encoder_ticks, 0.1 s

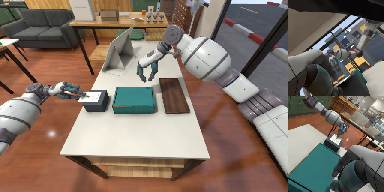R joints 91 31 -54 92 90 -82 -39, 739 -21 962, 0 0 -100, -1 100 0, 10, tips 21 43 153, 30 73 155, 6 74 155. L joints 55 47 -18 69 145 -92 -94, 680 366 884, 6 -84 -53, 3 53 -85, 8, tips 22 -38 153, 23 -78 155, 9 -54 92. Torso joints 420. Base. Head 0 47. Camera 222 -1 1372, 68 0 -73, 0 -100 0
3084,2399,1439,3094,3068,1119,1604,10,21,43,153,30,73,155,6,74,155,2670,2588,1843,2831,3695,999,975,8,22,-38,153,23,-78,155,9,-54,92,420,0,0,2048,2047,2584

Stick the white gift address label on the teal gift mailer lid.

3084,2399,1439,3095,3068,1119,1604,10,21,43,154,30,73,155,6,73,155,2670,2589,1844,2830,3696,998,976,4,21,-39,152,23,-75,154,9,-54,92,420,0,0,2048,2046,2583
